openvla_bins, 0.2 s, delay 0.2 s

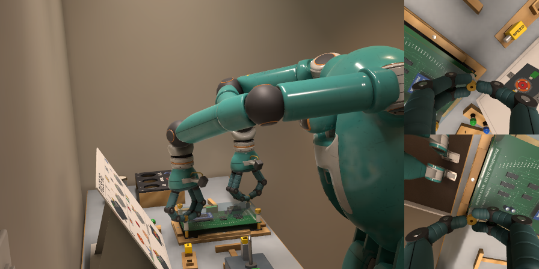R 131 189 1896, 7 98 18, -86 16 -49, 6, tips 0 -15 129, 12 8 130, -12 7 130. L -42 228 1748, 6 98 18, -72 17 -67, 6, tips 0 15 129, 12 -8 130, -12 -9 130. Base. Camera 600, -7 -98 -18

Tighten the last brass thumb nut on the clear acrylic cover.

128 128 128 133 212 145 0 128 128 128 128 128 128 128 128 128 129 128 128 132 214 143 0 128 127 127 128 129 128 128 129 127 128 128 128
